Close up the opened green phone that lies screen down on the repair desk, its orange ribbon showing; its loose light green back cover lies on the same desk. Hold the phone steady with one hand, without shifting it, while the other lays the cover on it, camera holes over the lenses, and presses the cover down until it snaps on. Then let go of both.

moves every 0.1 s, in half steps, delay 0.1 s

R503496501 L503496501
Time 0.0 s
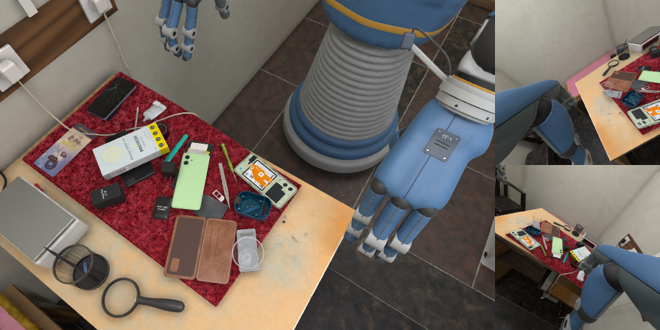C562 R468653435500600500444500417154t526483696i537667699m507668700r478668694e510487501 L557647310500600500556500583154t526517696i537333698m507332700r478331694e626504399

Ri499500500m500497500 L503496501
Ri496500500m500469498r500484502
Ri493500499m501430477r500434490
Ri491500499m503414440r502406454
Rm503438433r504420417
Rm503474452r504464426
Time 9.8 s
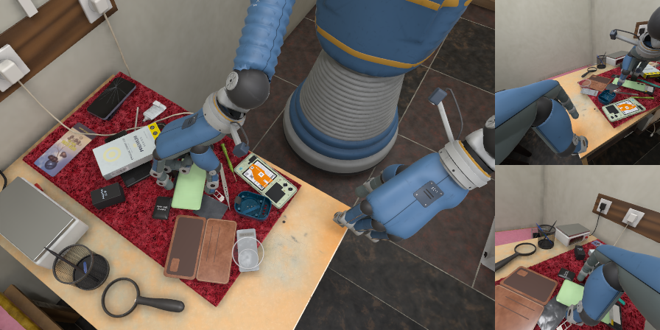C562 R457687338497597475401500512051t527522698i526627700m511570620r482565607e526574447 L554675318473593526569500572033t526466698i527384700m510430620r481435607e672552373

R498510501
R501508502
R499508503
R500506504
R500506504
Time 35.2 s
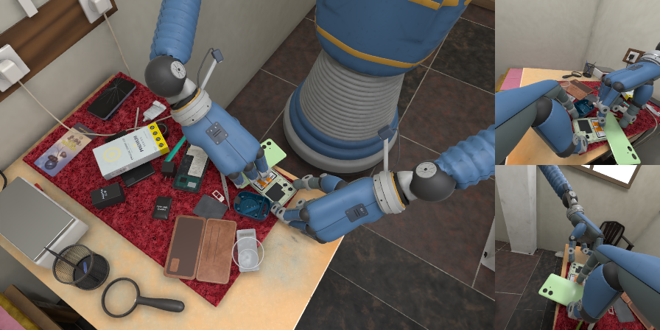C562 R496690354521597514562498422036t526532698i527618700m511570619r482565607e475612472 L521691330450571550570499572033t527466698i527384700m510430620r481435607e668595358

L502504503
hold
Ri499499499
hold
L499500503
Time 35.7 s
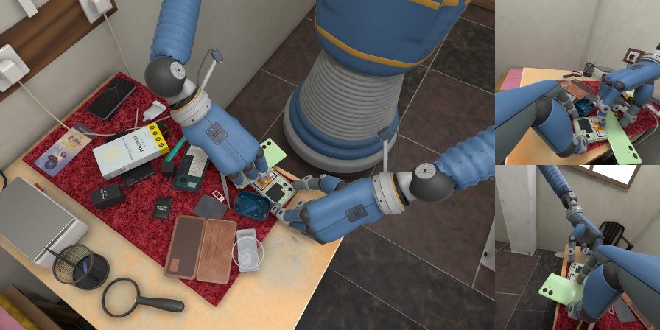C562 R496690354521597514562498422036t526532698i527618699m511570619r482565607e475613472 L521691330449571550569499572033t527466698i527384700m510430620r481435607e668595358

Lt499500500i499500499
hold
hold
L503496501
Ri500499501 L506492499
Lt499497500m500500499r500500499
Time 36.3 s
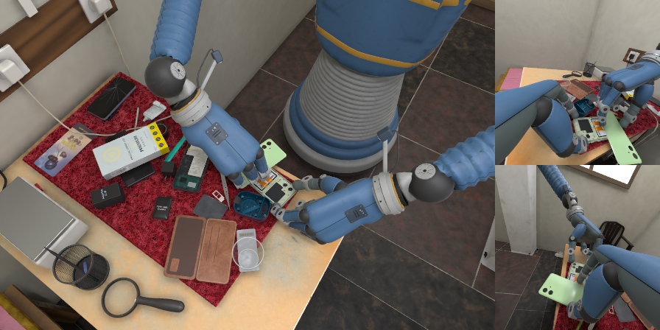C562 R496690354521597514562498422035t526532698i527617699m511570619r482565607e475613471 L521691330450571550570499572033t527466698i527384699m510430620r481435607e668595358

L506492499t500494499i500504500m500500496r500500496
Ri499499500 Lt501491499i501507500m500501495r500500495
Lt500495499m500501495r500500495
Lt499505501i499497501m500499503r500500503
Lt499507501i499496500m500500504r500500505
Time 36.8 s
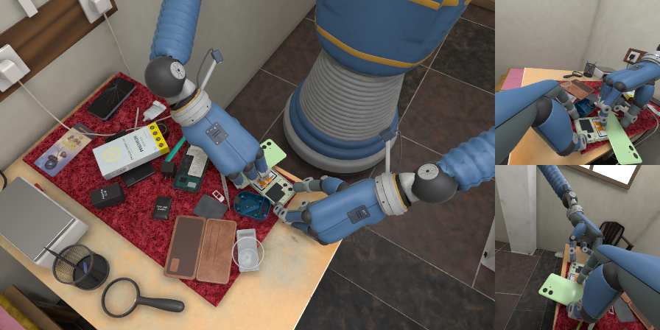C562 R496690354521597514562498422035t526532698i526617700m511570619r482565607e475613472 L522691329450571550569499572026t527461697i527388700m511431615r481435602e668595358

Rt500505500i500494500 Lt500502501i499500500m500499504
Rt500506500i501494500 Lt501495499i501506499m500499499r500500499
Ri501493500 Lt500495500i500503500m500499501r500500501
Rt500505500i501493499 Lt500494500i500504500r500500501
Rt500504500i501493499 Li499499500r500500501
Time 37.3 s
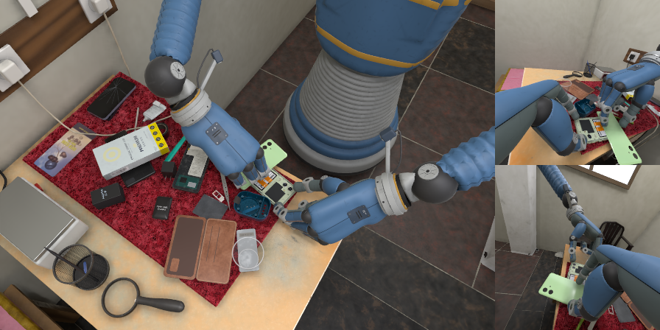C562 R497690353521597514562498422027t527538698i527612700m511570619r482565607e475613472 L522691329450571550569499572026t527461698i527388700m511430619r481436607e668595358

Rt500504500i500498499 Lt500501500
Rt500504500i500499500 Lt500498499i500503499m500500499r500500498
Rt500504500 Lt500496499i501506499m500501495r500500495
Rt500504500i499500500 Lt501495499i501506499
Rt499504500 Lm500501495r500500495
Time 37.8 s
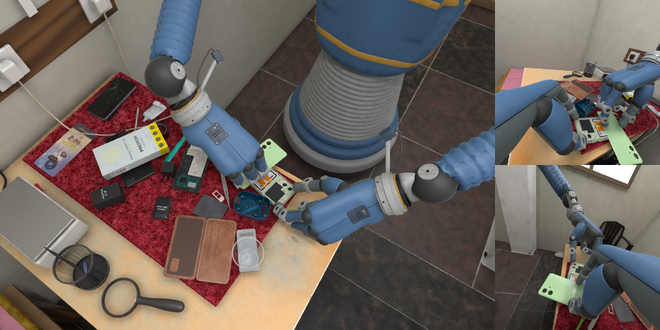C562 R496690354521597514562498422022t527543698i528612700m511570619r482565607e475612471 L522691329450571550569499572025t527460698i527388699m511431615r481435602e668595358

Rt499504500 Lt500495499m500500495r500500495
Rt499501500i500497500r500500499 Lm500500495
Rt500504499i501493499m500500497r500500496 Lm500500495r500499496
Rm500499495r500500495 Lm500500495r500499496
Rm500499495r500500495
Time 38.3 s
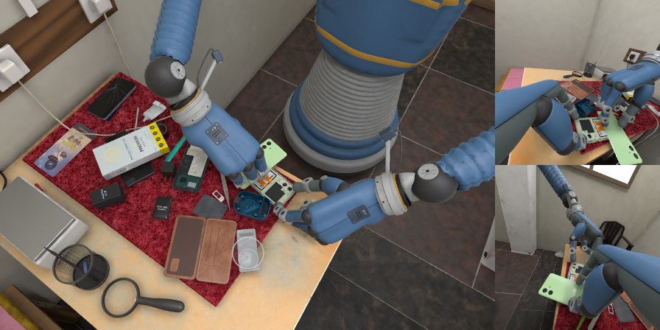C562 R496690354521597514562498422021t527543698i527611700m511570617r482565603e475612471 L522691329450571550569499572025t527460698i527388699m511431608r481434596e668595358

Rm500500495r500500495 L499496503m500499496r500499497
Rm500500495r500500495
Rm500500495r500501495 Lm500498498r500498498
Rm500500495r500501496
Rm500500495r500501496
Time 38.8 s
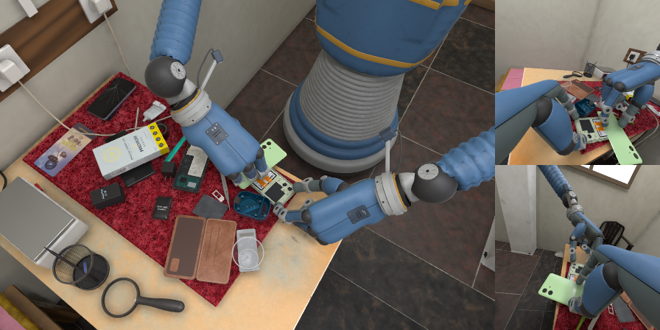C562 R496690354521597514562498422021t527543698i527611700m511569609r482566596e475612471 L522691329450571550569499572026t526460698i527388699m511429603r481432592e668595358

hold
Rm500501497r500502497
R501498506
Rm500502498
hold
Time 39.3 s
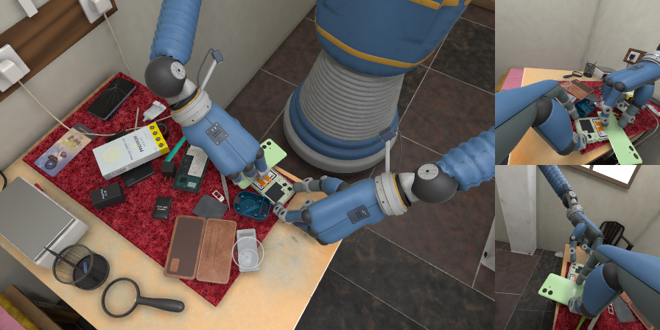C562 R497690354521597514562498422022t527543698i527611700m511571604r482568592e475612472 L522691329450571550569499572026t526460698i527388699m511429603r481432592e668595358

hold
R500496504
R500494504
R500490504
R500486504
R501482506
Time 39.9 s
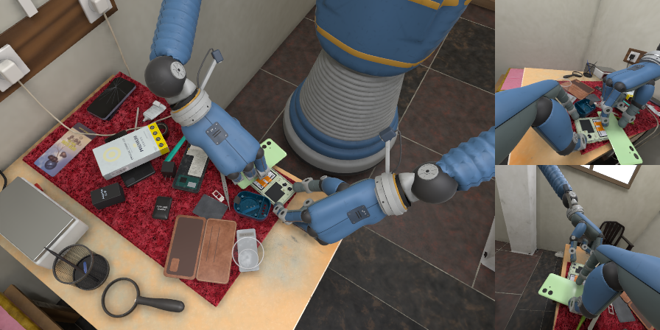C562 R496689354521597514562498422022t527543698i527611700m511572603r482568592e475612472 L521691329450571550569499572026t526460698i527388699m511429603r481432592e668595358

R501480506
R501480506
hold
hold
R502494503
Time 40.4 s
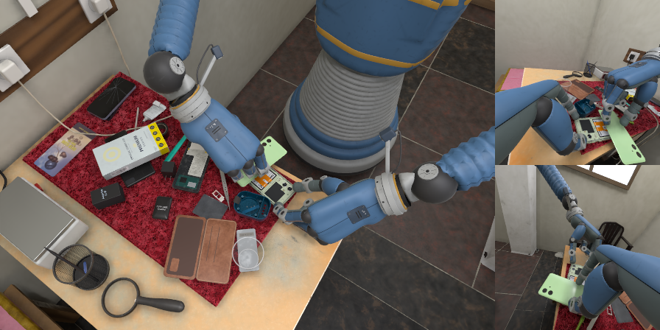C562 R496687354521597514562498422022t527543698i527611700m511572603r482568592e474610472 L522691329450571550569499572026t526460698i527388699m511429603r481432592e668595358

hold
hold
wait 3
R502496503
hold
hold
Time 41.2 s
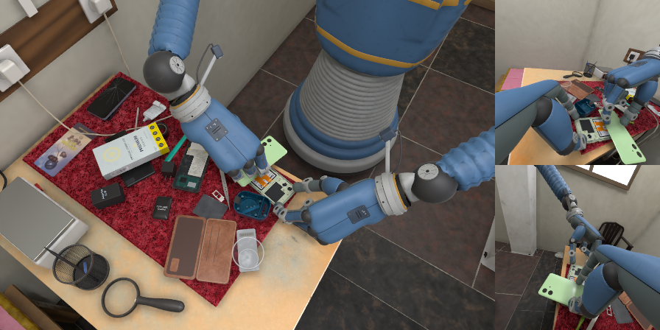C562 R497686354521597514562498422022t527543698i527611700m511572603r482568592e475610472 L521691329450571550569499572026t526460698i527388699m511429603r481432592e668595358

R500496504500506500500
R499496505500512500500
R494496506500526500500
R492496507500538500500
R491496508500554500500
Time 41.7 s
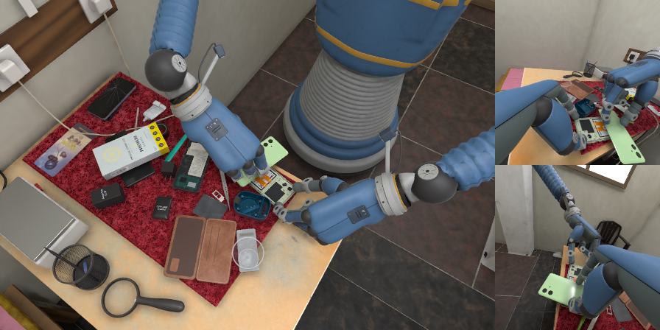C562 R497686354521597513556499417022t527543698i527611700m511572603r482568592e471608476 L521691329450571550570499572026t526460698i527388699m511429603r481432592e668595358

R492494509500564500500
R493494511497572499500e451442570
R494494513497574499500e465428560
R496494514496570498500e483416542
R500494512497564499500
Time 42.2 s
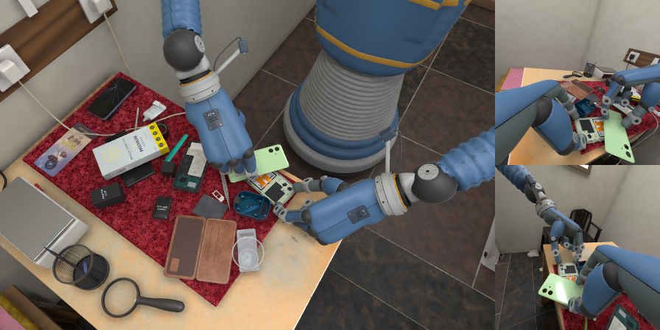C562 R495687354524597504515500401022t527543698i527611700m511572603r482568592e462594490 L522691329450571550570499572026t526460698i527388699m511429603r481432592e669595358

R501492509497556499500
R502494508498550501500
R502496508500544500500
R502496508501542502500e585390451
R504496507501538502500e603396438
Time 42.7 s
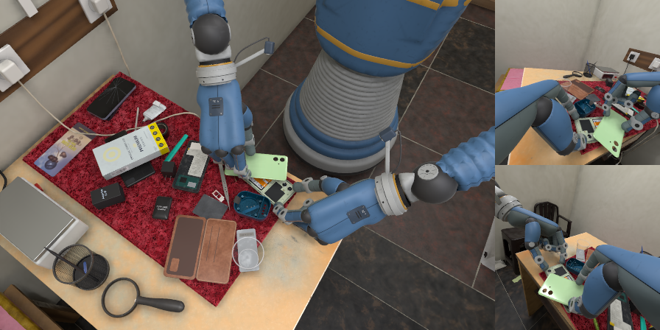C562 R495686355526596492478498402022t527543698i527611700m511572603r482568592e470569488 L521691329450571550570499572026t526460698i527388699m511429603r481432592e668595358

R506498506502536503500e616404433
R507498508504532502500
R507500508504530502500e599448443
R506500506504530502500e566474459
R508502502502532503500e534498471
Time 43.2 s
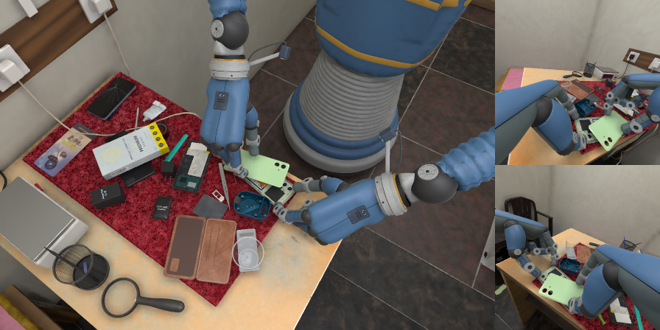C562 R495686355524596487456499410022t527543698i527611700m511572603r482568592e491552478 L521691329450571550570499572026t526460698i527388699m511429603r481432592e668595358

R513502499499540503500e520510475
R517502497499542503500e528510468
R519504496498540501500e536510463
R516504495500534500500
R512504497500524500500 L499496503
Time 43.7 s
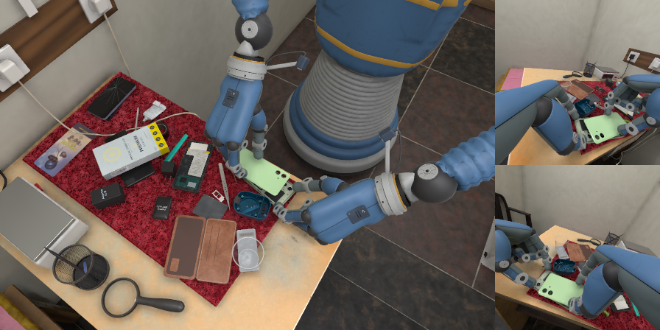C562 R497687353518597481435498424022t527543698i527611700m511572603r482568592e495551475 L522691329450571550570499572026t526460698i527388699m511429603r481432592e668595358

R509502499500516500500
hold
hold
hold
hold
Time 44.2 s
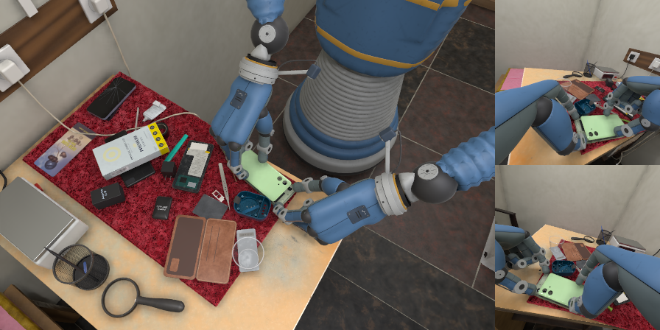C562 R499687352517597480428498431022t527543698i527611700m511572603r482568592e498551473 L521691329450571550569499572026t526460698i527388699m511429603r481432592e668595358

hold
hold
R499498505
hold
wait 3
R501500502503500498500
